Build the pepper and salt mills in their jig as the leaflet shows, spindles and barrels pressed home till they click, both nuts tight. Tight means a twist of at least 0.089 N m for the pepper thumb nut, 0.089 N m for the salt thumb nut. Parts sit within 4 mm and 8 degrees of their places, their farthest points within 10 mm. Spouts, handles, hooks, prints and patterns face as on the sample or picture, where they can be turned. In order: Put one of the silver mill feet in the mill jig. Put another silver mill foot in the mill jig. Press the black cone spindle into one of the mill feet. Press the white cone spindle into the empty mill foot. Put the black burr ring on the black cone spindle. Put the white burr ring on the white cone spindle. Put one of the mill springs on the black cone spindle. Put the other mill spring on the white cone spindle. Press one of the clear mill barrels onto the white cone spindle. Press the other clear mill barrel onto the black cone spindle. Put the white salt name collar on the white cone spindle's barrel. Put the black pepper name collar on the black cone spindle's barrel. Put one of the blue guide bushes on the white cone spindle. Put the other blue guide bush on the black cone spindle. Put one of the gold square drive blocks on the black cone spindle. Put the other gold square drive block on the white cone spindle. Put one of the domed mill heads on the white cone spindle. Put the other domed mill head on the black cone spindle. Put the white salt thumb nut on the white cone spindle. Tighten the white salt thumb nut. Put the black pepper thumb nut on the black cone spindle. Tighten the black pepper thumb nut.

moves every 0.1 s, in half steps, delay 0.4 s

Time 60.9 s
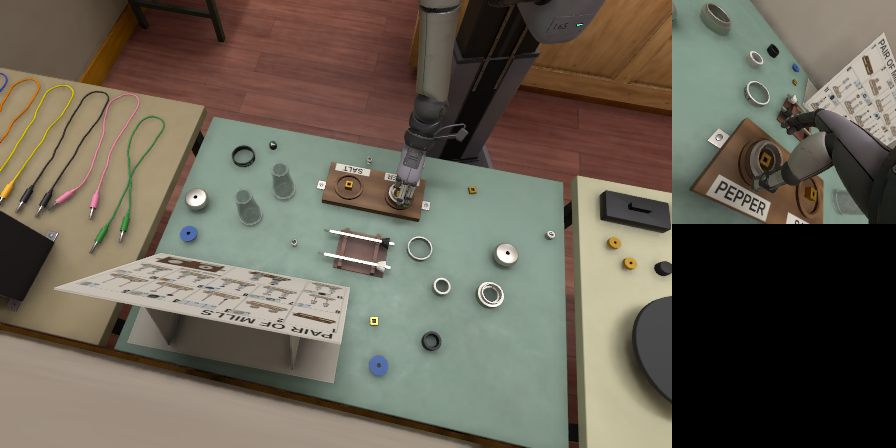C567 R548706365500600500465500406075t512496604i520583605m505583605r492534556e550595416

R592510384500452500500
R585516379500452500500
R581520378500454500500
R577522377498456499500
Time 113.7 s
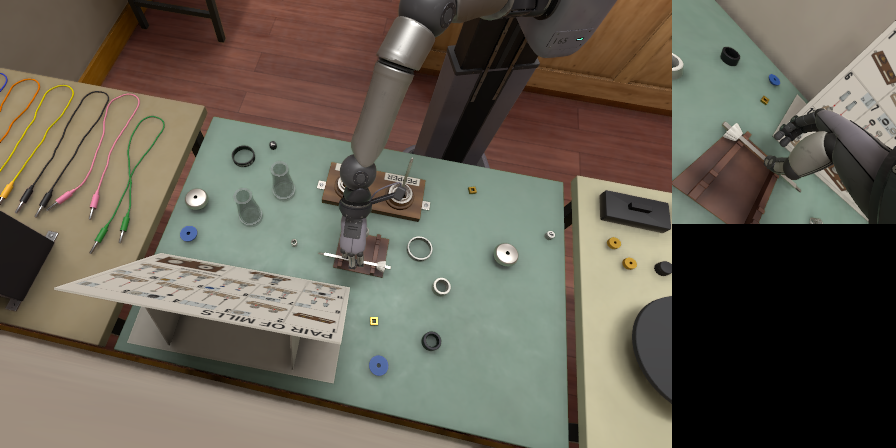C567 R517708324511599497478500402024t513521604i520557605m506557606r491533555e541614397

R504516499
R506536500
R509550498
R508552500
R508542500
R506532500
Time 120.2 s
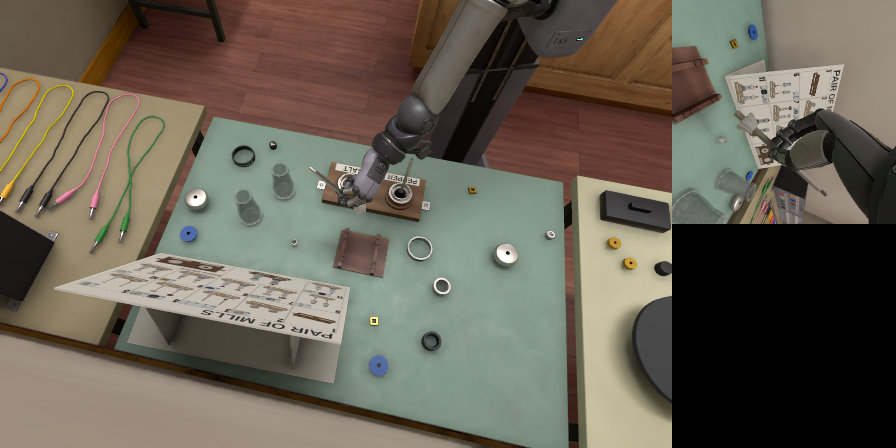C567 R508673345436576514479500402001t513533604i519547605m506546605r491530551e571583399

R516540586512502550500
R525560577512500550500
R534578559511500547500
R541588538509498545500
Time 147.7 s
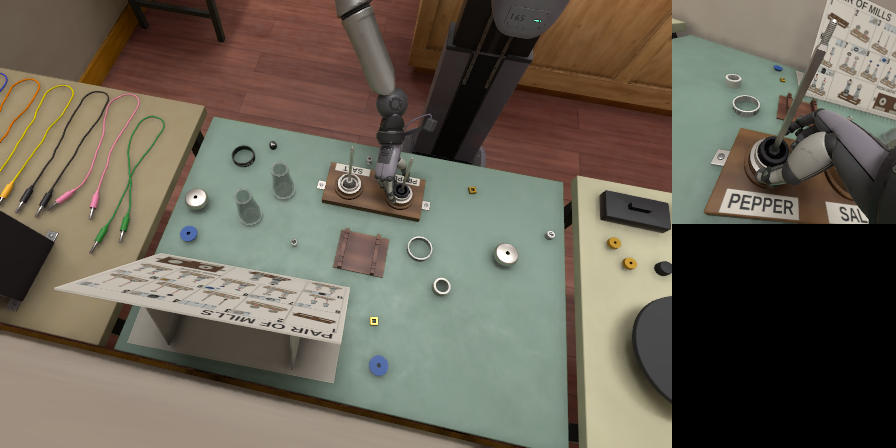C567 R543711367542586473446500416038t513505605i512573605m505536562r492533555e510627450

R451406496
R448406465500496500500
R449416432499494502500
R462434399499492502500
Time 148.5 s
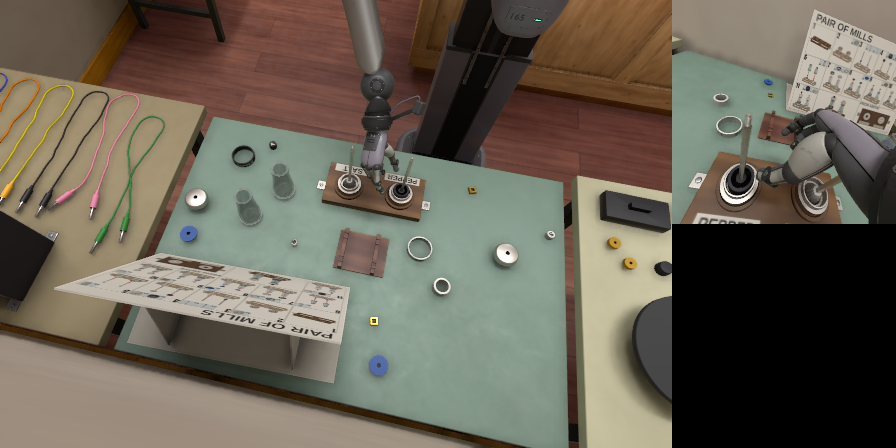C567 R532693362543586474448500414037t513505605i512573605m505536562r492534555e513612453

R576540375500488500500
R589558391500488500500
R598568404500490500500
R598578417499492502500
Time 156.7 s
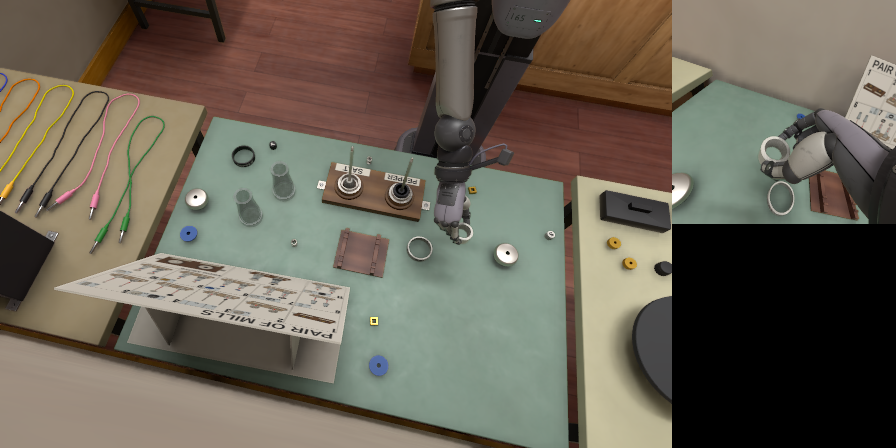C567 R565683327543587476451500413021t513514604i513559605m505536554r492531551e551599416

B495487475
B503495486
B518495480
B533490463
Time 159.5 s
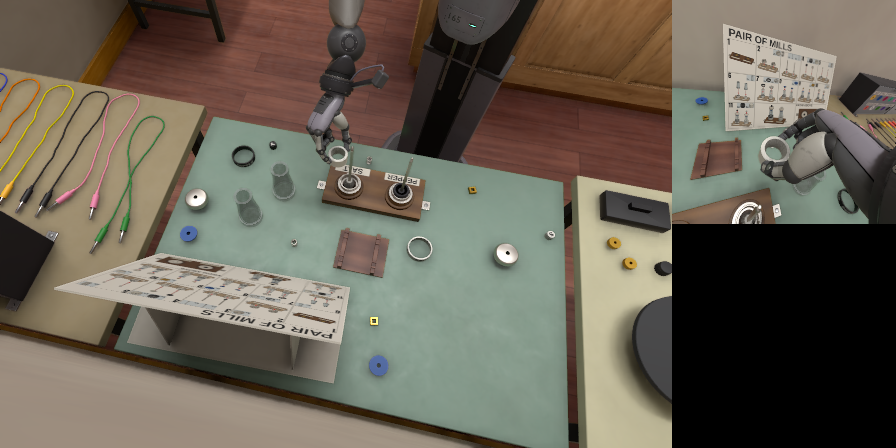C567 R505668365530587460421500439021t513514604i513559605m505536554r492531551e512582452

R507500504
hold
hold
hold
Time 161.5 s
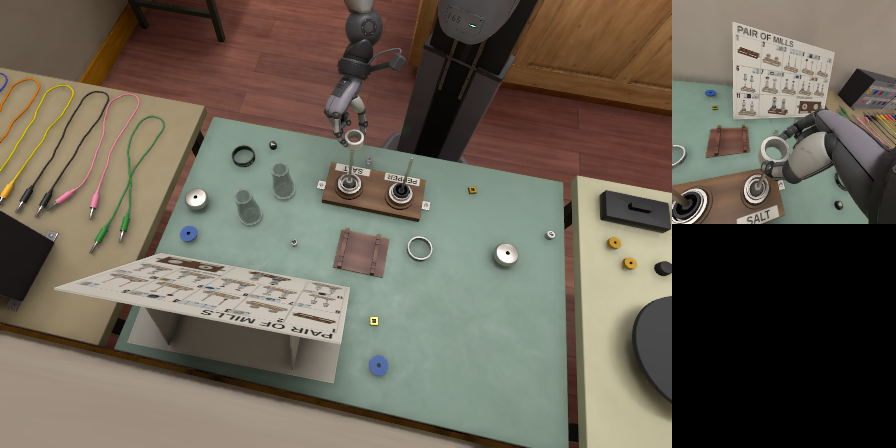C567 R512670374530587461421500439021t513514604i513559605m505536554r492531551e510581460

R502540501
R502558501
R502578499
R502600499e442590465
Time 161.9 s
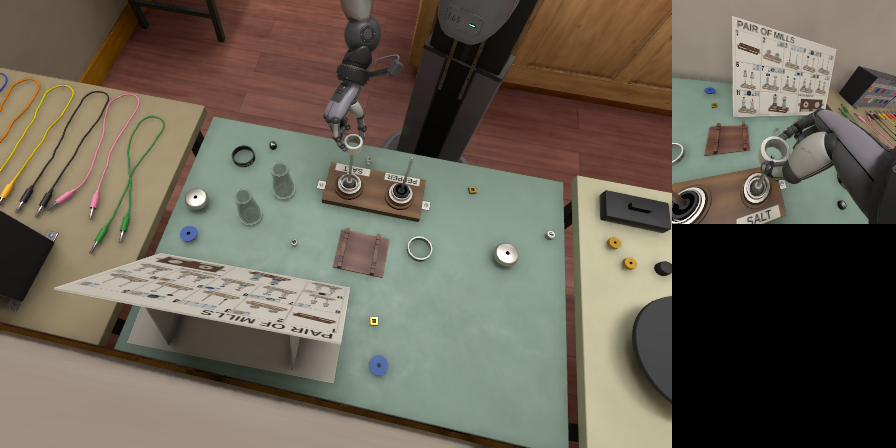C567 R512673374531587461421500439021t513514604i513559605m505536554r492531551e507584458

R502612499
R502618501
R502616501
R502600501
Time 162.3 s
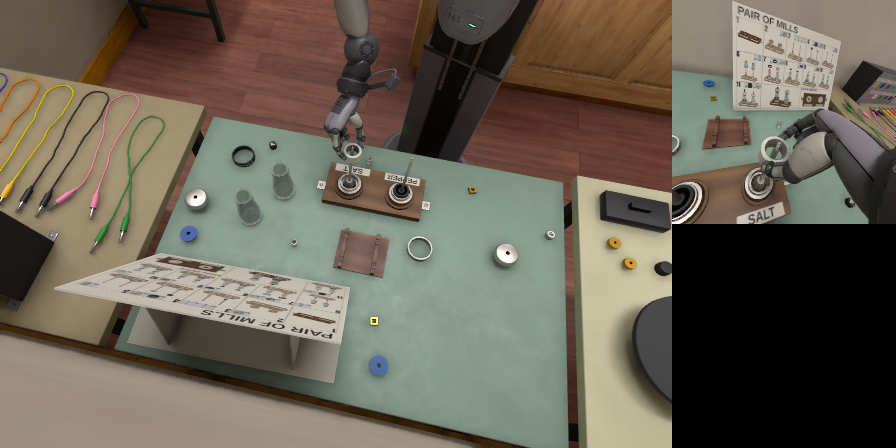C567 R512683374530587461421500439021t513514604i513559605m505536554r492531551e501591455

R502578501
R502554501
R504534501
R504520501
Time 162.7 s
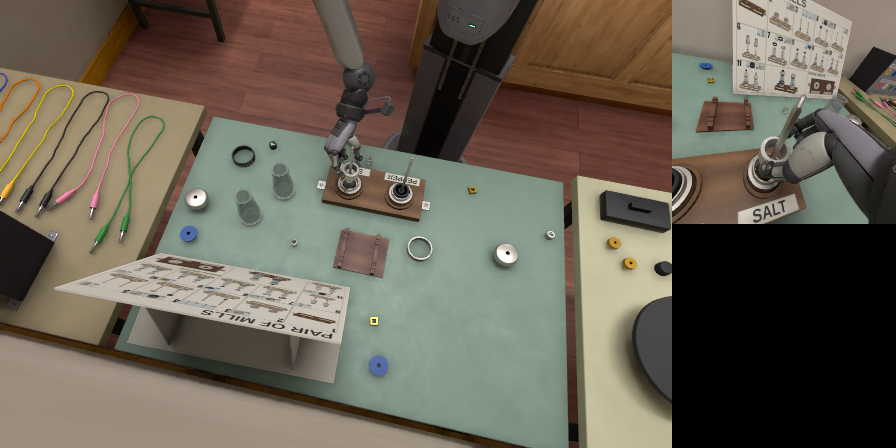C567 R512702373530587461421500439021t513514604i513559605m505536554r492531551e493607449

R504508501
hold
hold
hold
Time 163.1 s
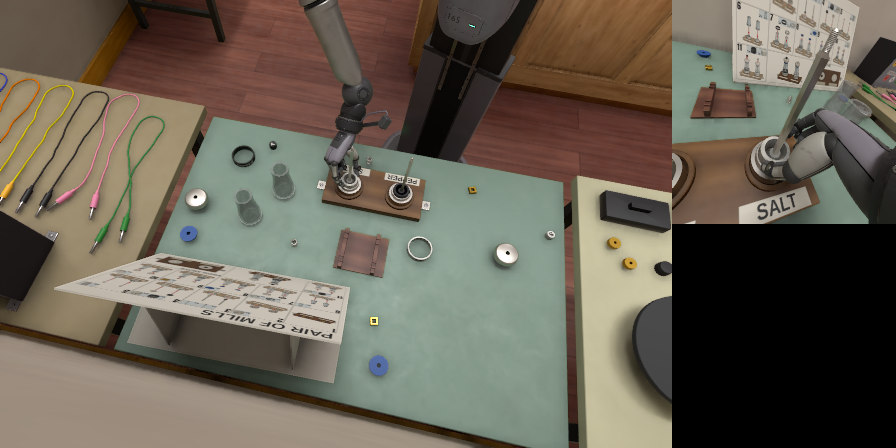C567 R512711373531587461421500439021t513514604i513559605m505536554r492531551e491616445

Rt500506499i500494499
Rt500501500i500501500
Rt500499500i500502500
R502502501t500498500i500503500
Rt500496500i500503500
Rt499492500i500510500m500500502r500501501
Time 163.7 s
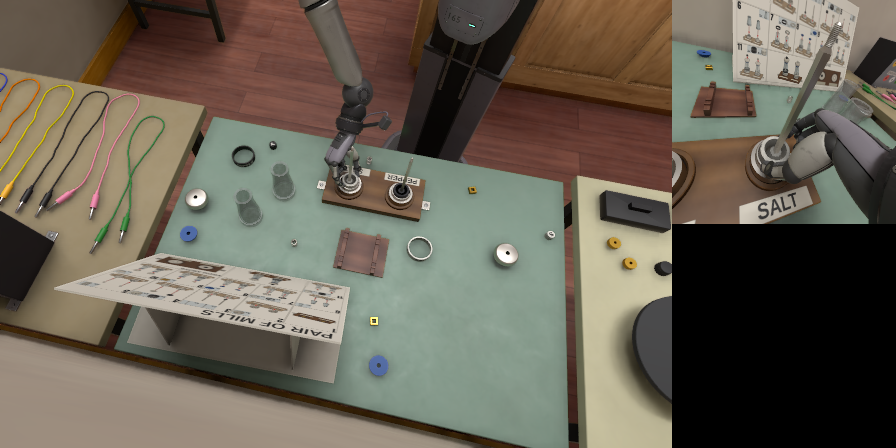C567 R512711374530587460421500439022t513513604i513559605m505536554r492531551e491617445

Rt499489500i500514500m500500505r500502503
Rt499493500i500510500m500500505
Rt500499500i500504500m500500505r500502503
Rm500500504r500501502
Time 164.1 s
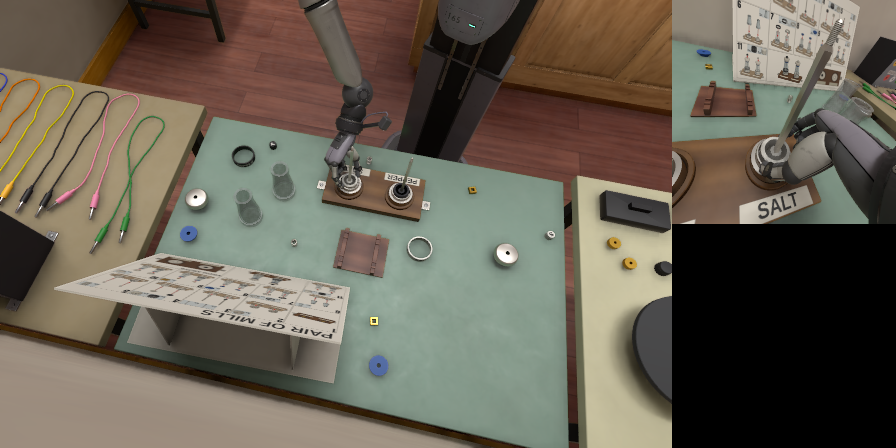C567 R512712374530587460421500439026t514511604i513562605m505536554r492531551e491617445

Rr500501502
hold
Rt500501500
hold
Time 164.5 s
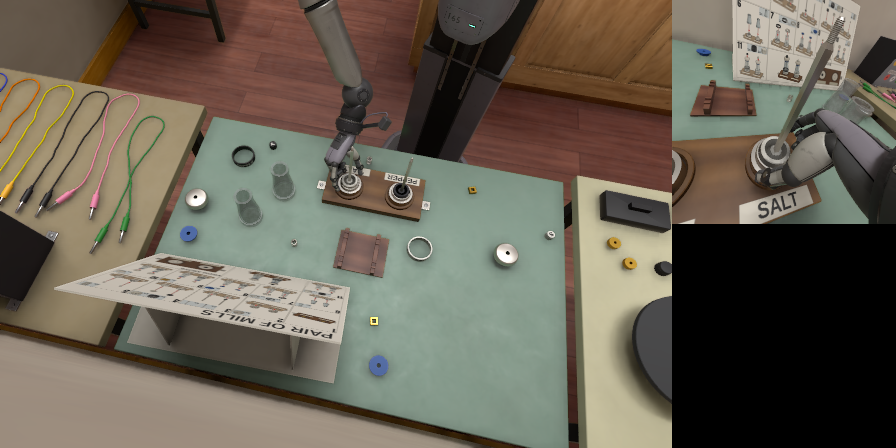C567 R512712374531587461421500439040t513503604i513574605m505536559r492533554e491617445

hold
R495478509
R486456519
R468428528
R453412530m500500501
R441412515500502500500
R432422496500506500500
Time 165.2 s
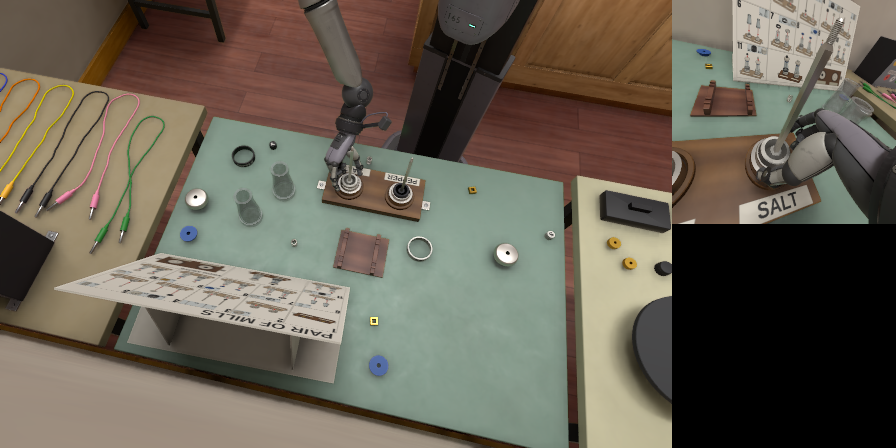C567 R512711374531587461421500439038t513505604i513574605m505536562r492534555e491617445

R428440468500512500500
R430456447500516500500
R445472439500516500500
R460486446499514502500
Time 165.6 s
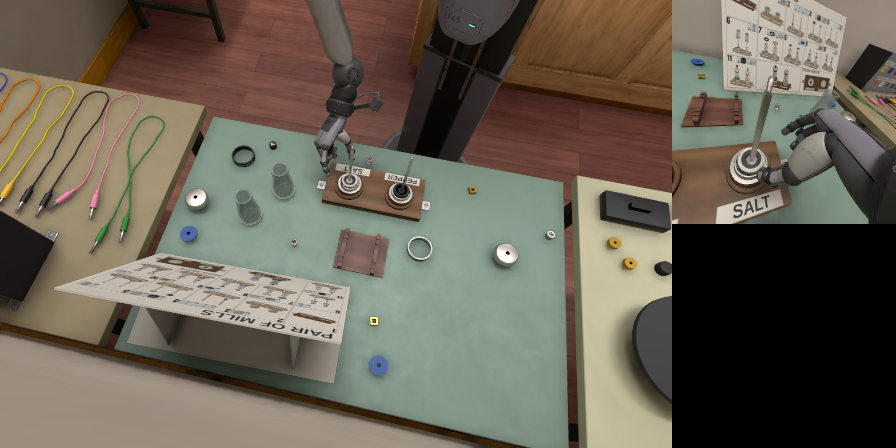C567 R505699378530587460421500439037t513505604i513574605m505536562r492534555e490606455

R478494464499510502500
hold
hold
hold
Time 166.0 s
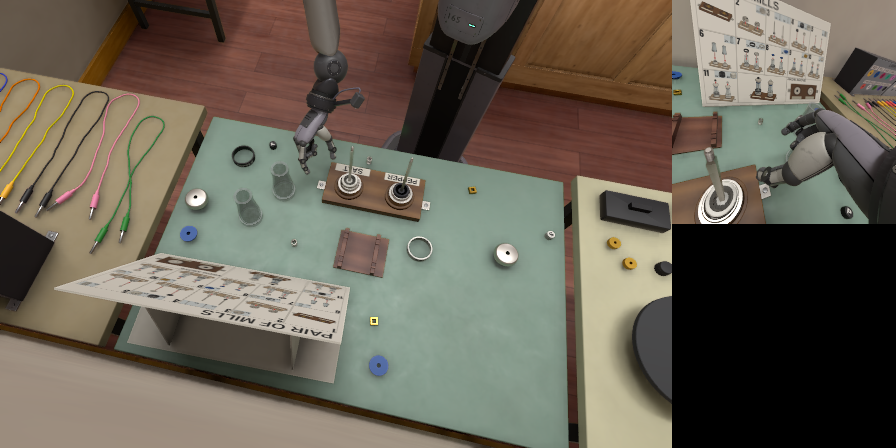C567 R494691372528587458417500445037t513505604i513574605m505536563r492534555e494600454

hold
R493502481500504500500t500508500i500492500
R484508462500510500500t500512500i500488500
R473522437500518500500t500511500i500489500e521528437
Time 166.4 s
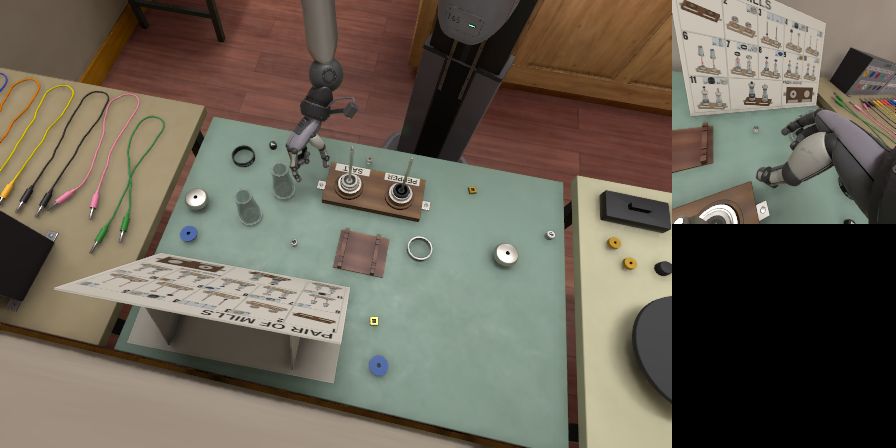C567 R491691367526587457414500449037t513505604i513574605m505536563r492534555e496600450

R468538421500524500500t500504500i500497500m500500499
R463554416500526500500t500499500i500497500
R463568416500526500500t500499500
R466576425500522500500t500504499i500493499r500500499
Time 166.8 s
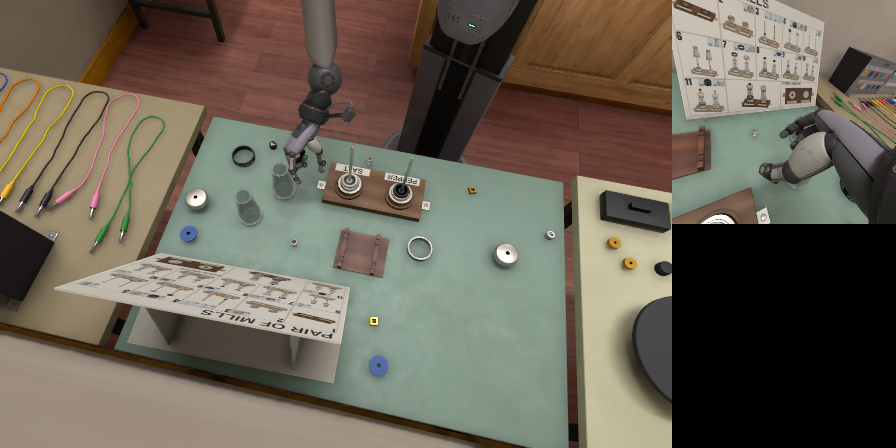C567 R489691364524587456413500451025t513513604i513565605m505536563r492534555e497600448

R469576436499518502500t500501500i500499500m500500501r500499500
R476566455t500505499i500495499m500501500r500500499
R484550470t500501500i500502500m500500501r500500501
R491530483
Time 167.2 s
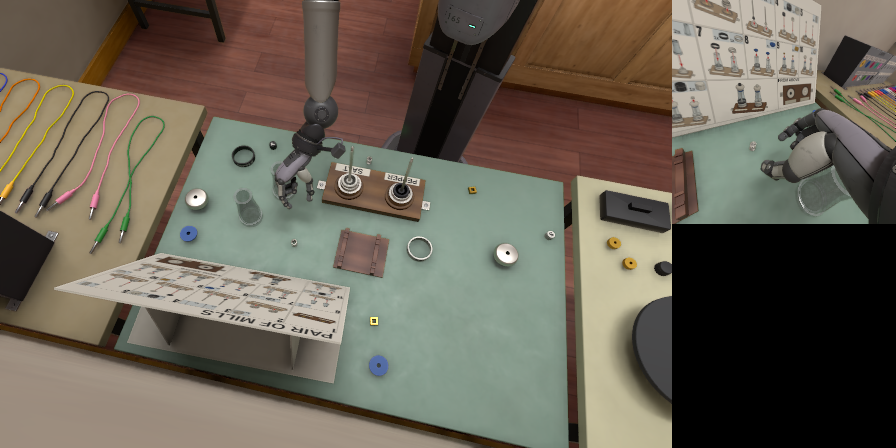C567 R482700351519587454407500464021t513515604i513561605m505536562r492534555e502608434

Rt500499501
hold
hold
hold
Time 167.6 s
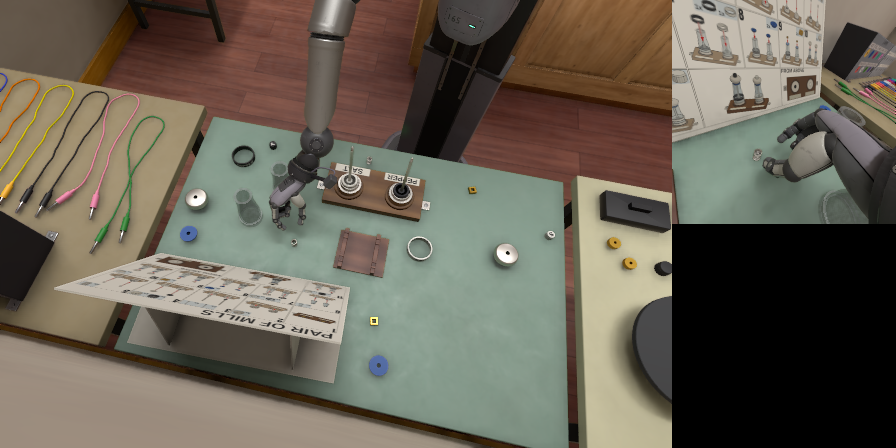C567 R478711343515587453405500469017t513518604i513559605m505536562r492534555e507621425

hold
hold
R503496503
hold
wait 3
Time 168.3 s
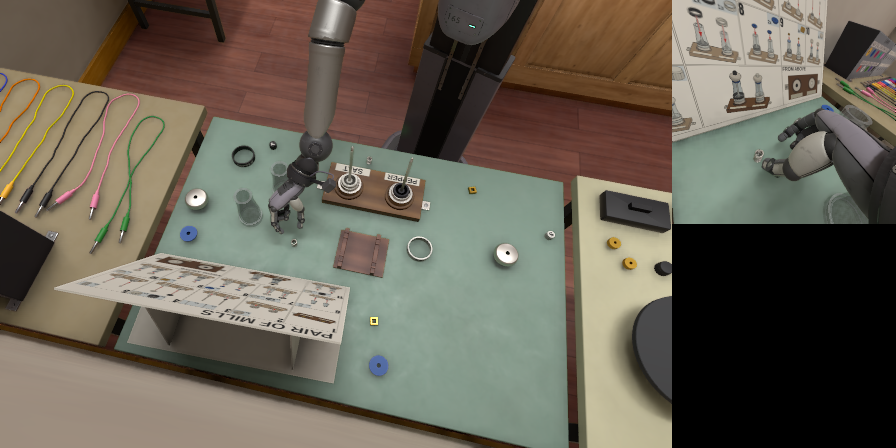C567 R478712342515587452405500469018t513517605i513560605m505536563r492534556e507624423

R504514493
R507532485
R509544478
R509544476
R508536480
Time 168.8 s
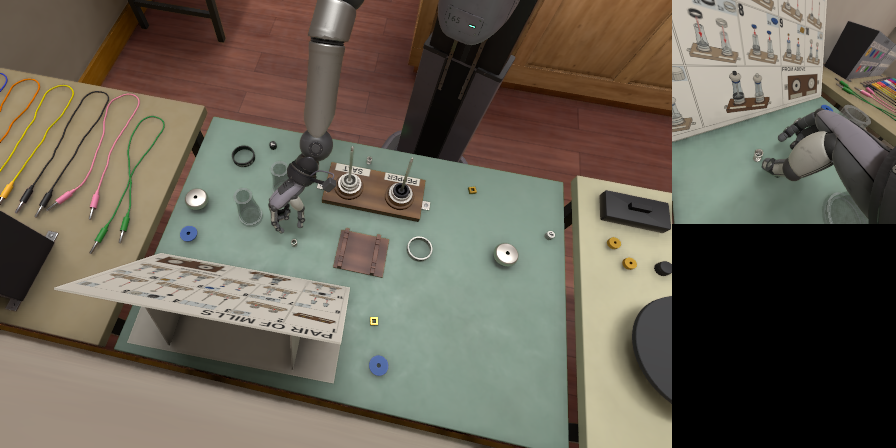C567 R478712343515587452405500469018t513517605i513560605m505536563r492534556e507623424

R508528486
R507516492
hold
hold
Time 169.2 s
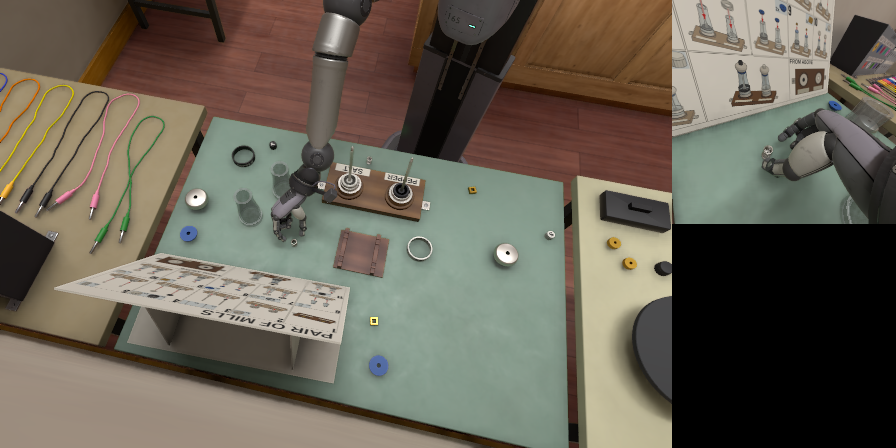C567 R479718339515587453405500469018t513517605i513560605m505536563r492534556e509629421

hold
hold
Rt500506500i500496501
hold
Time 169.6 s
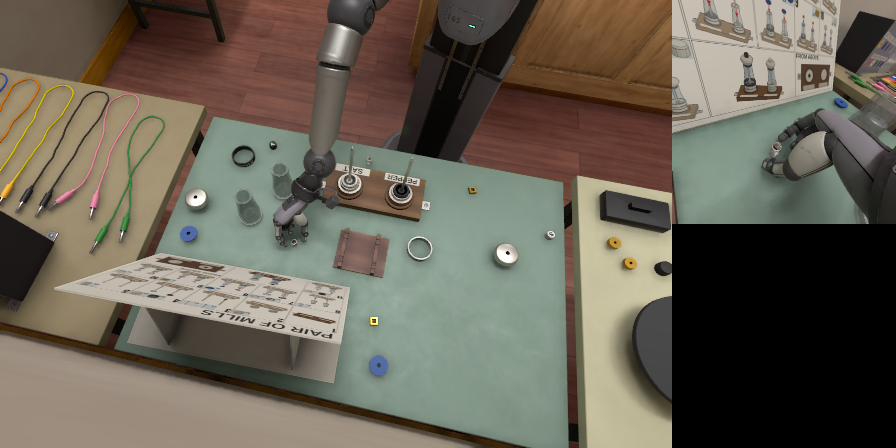C567 R479722338515587453405500469018t513517605i513560605m505536563r492534556e511634419

Rt500506500i500495500
Rt500505500i500493500
Rt500505500i500493500
Rt500505500i500494500
Rt500505500i501493500
Rt500502499i501496499
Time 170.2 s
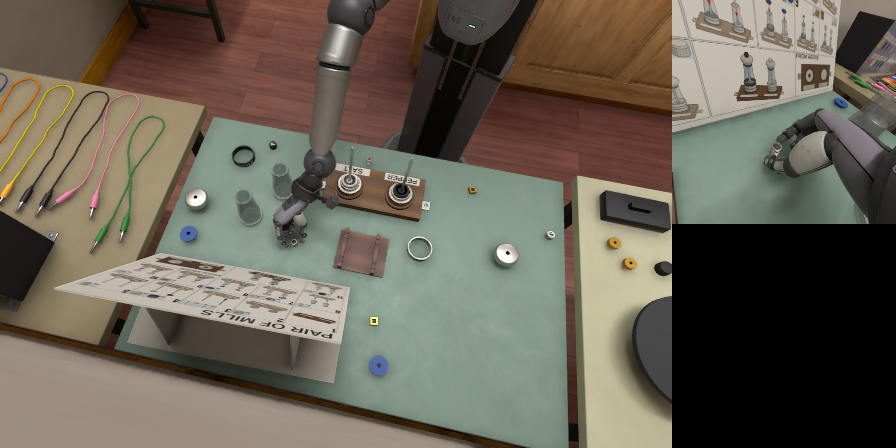C567 R479722338515587452405500469011t513523605i513557606m505536563r492534556e511634419

Rt500506498i501492497m500500498r500500498
Rt500509497i501490496m500500497
Rt501510497i501491497r500500497
Rt501511497m500500497
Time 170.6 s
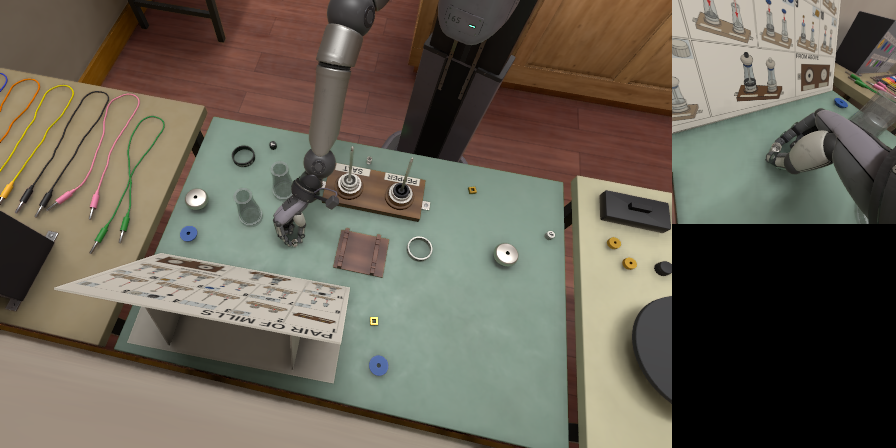C567 R479721338515587452405500469004t513527605i513551606m505536563r492534556e511634419

Rt501510497m500500497r500500498
Rr500500498
Ri501490497m500500497r500500498
hold
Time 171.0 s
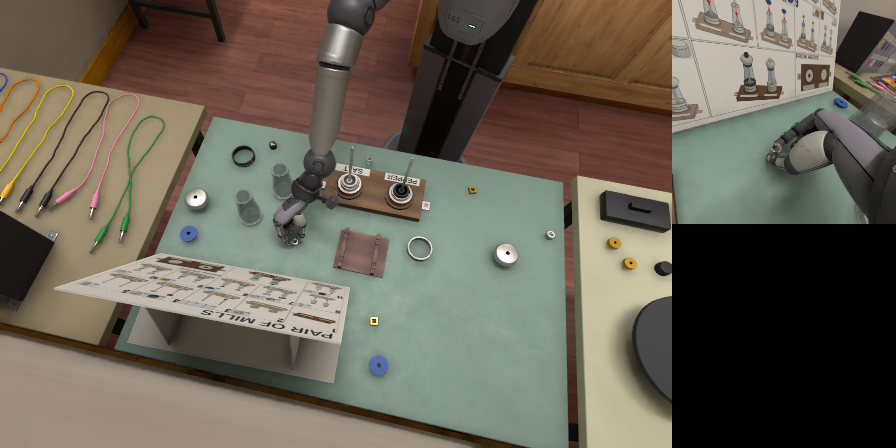C567 R479722338515587452405500469003t512527605i513549606m505536560r492534554e511634419

Ri502490497m500500498r500498499
hold
hold
Rr500499500
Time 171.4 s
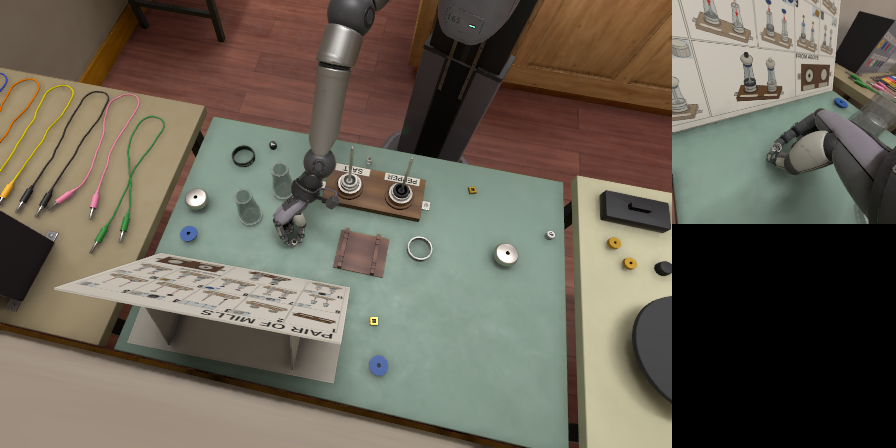C567 R479722338515587452405500469003t513528604i513550606m506536557r492534551e511634419

hold
hold
hold
hold
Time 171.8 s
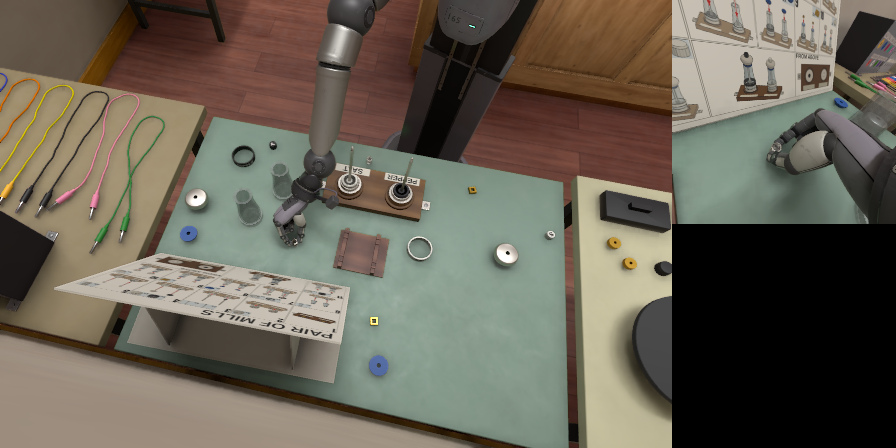C567 R479722338515587452405500469003t513528604i514550606m506536555r492532550e511634419

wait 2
R502470501
R505442504
R519408512500498500500
R539390524500494500500
R560382535500490500500
R579384543500488500500e498376549
R594392549500486500500
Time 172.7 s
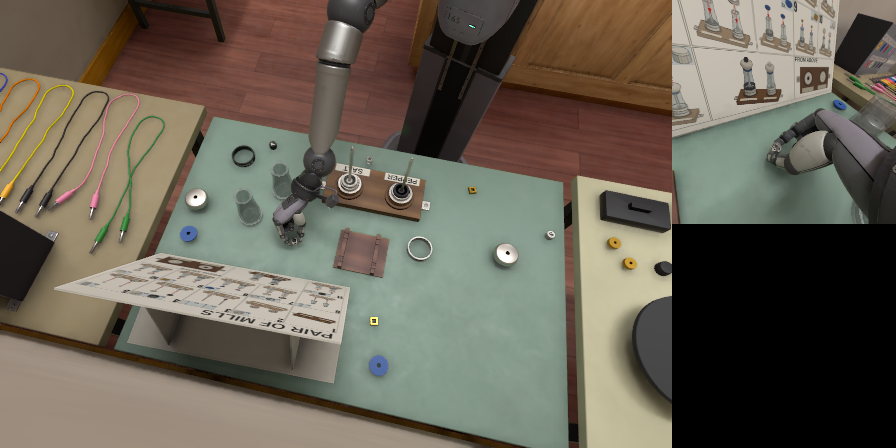C567 R479718338515587452405500469003t513528604i514550606m506536555r492531551e511631420

R605400553500484500500
R610406557500484500500
R617412556501484498500
R620420558501486498500
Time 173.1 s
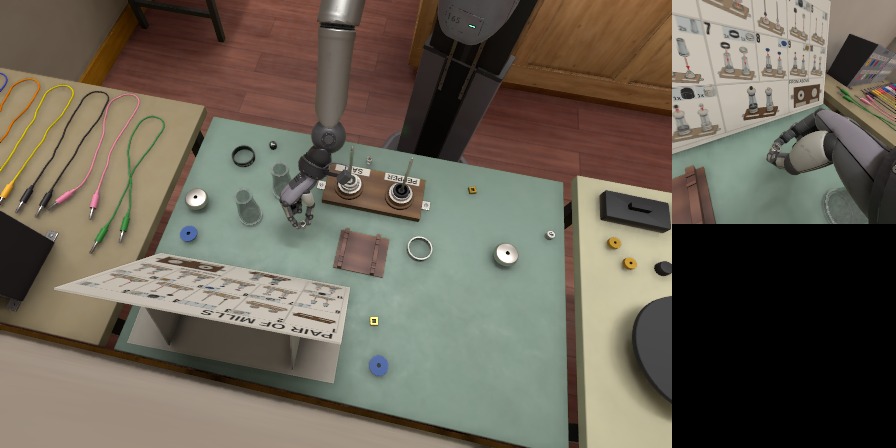C567 R487701342517587453406499466003t513528604i514550606m506536555r492531551e510612425

R623426556
R627434555502494501500
R629440556
R630452554
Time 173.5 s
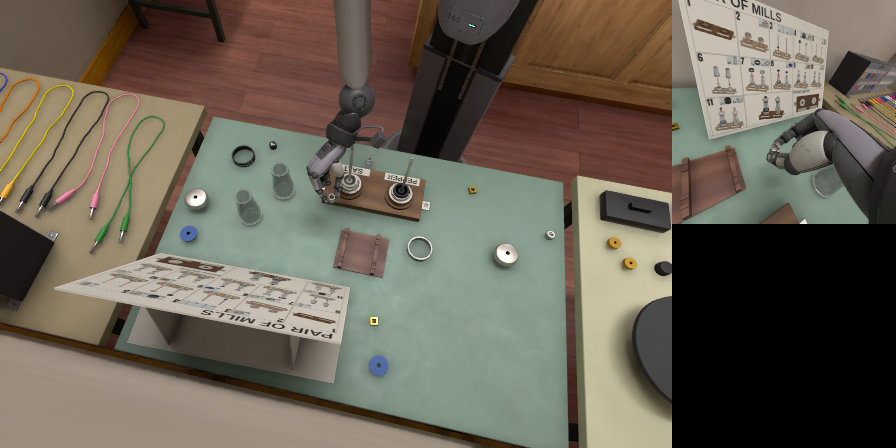C567 R504685350521586454409499458003t513528604i514550606m506536555r492531551e513596434

R625464550
R605478540
R581490529
R549498517
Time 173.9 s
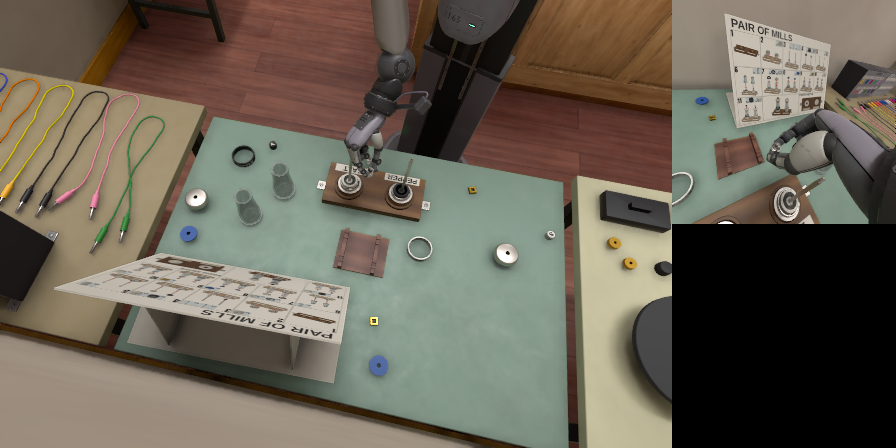C567 R523674359523586455411500454003t513528604i514550606m506536555r492531551e522583440

hold
hold
hold
hold
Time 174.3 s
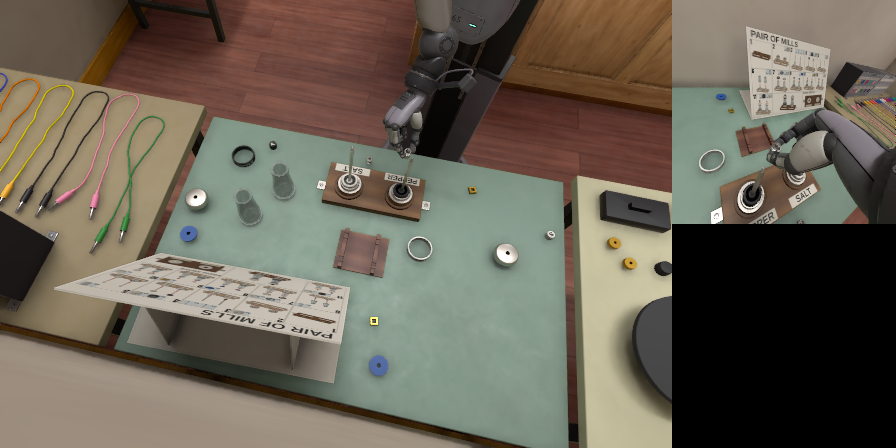C567 R541670366522587455411499454003t513528604i514550606m506536555r492531551e532578443

hold
hold
R502500499
hold
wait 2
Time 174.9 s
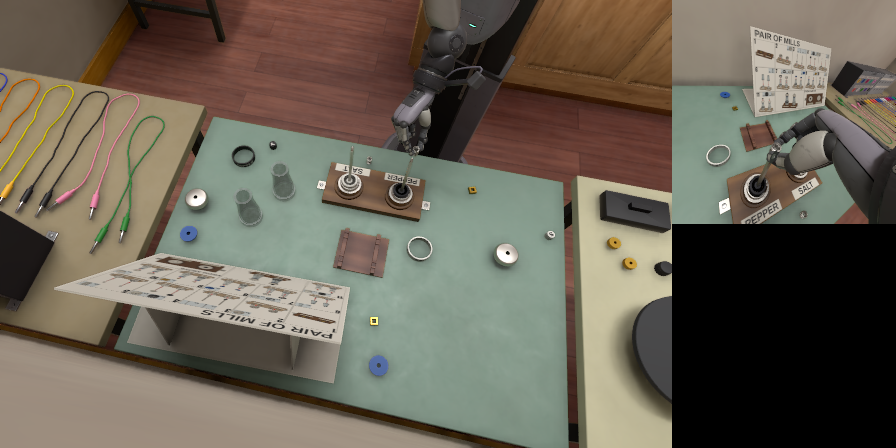C567 R544670367523587456411500454003t513528604i514550606m506536555r492531551e533577443

R500506500
R498514499
R498520499
R498522499
R500528500
R500534500
R502546501
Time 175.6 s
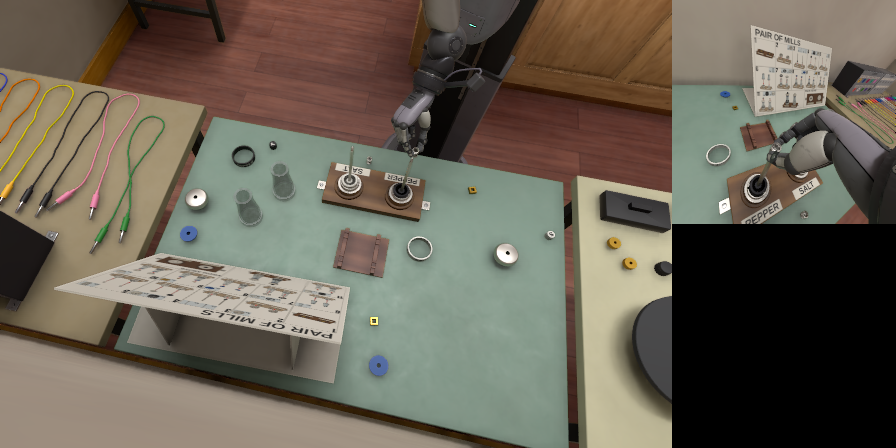C567 R544671367523587456411500454003t513528604i514550606m506536555r492531551e533578442

R502560501
R502582501
R500600500
R502614501
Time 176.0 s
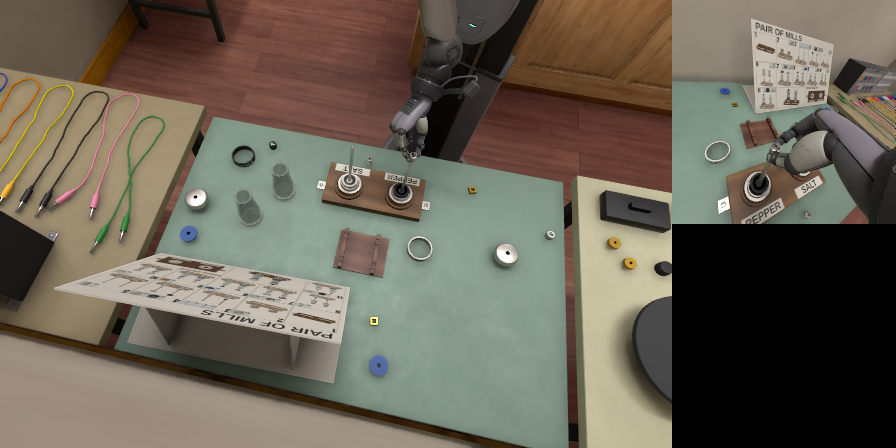C567 R544676367523587456411500454003t513528604i514550606m506536555r492531551e532580439

R502614501
R504598501
R501578502
R501554502
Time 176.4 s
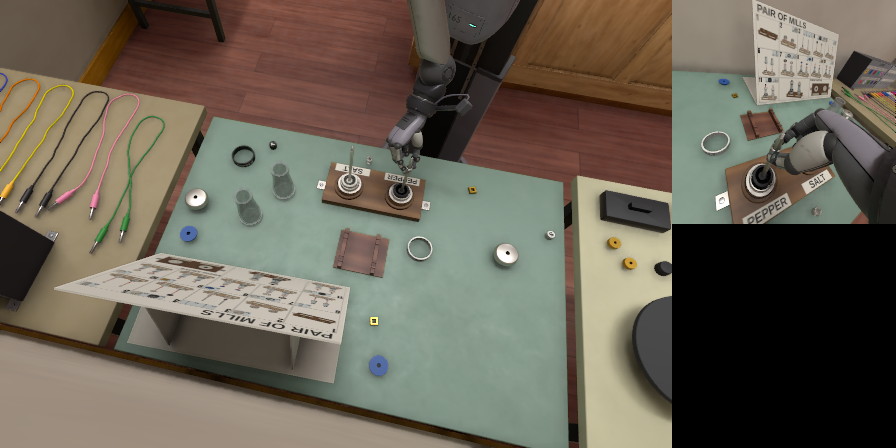C567 R543689367523587456411500454003t513528604i514550606m506536555r492531551e530588431

R502536501
R502520501
hold
hold
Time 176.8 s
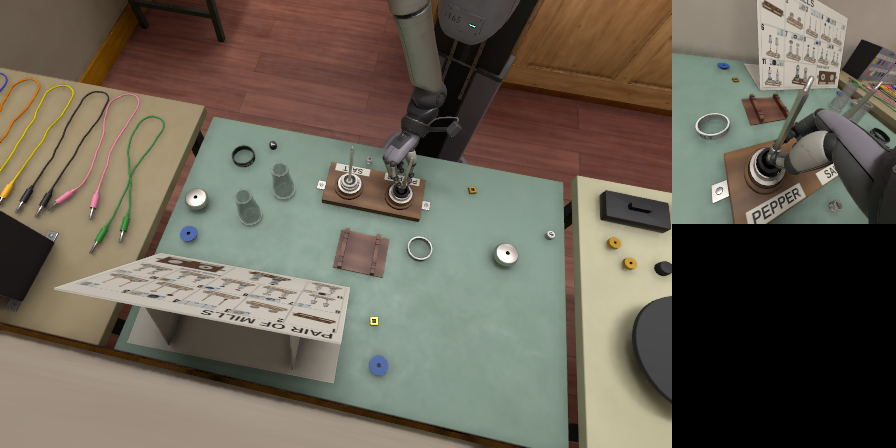C567 R544705367523587456411500454003t513528604i514550606m506536555r492531551e529601421

hold
hold
Rt501505499i501495499
Rt499500500i500499500
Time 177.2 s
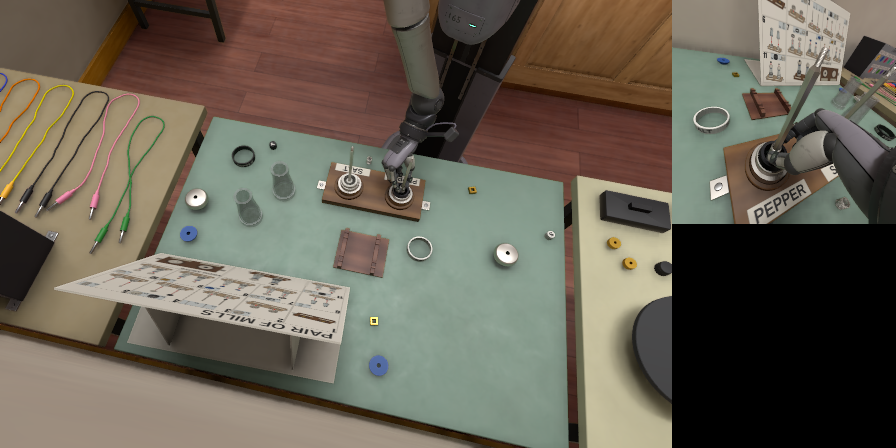C567 R544708367523587456411500454003t513528604i514550606m506536555r492531551e529605418

Rt500498500i500501500
Rt500497500i499503500
Rt500496500i499504500
Rt500493500i499509499m500500502r500501501
Rt500493500i499509499m500499503r500501503
Ri500507499
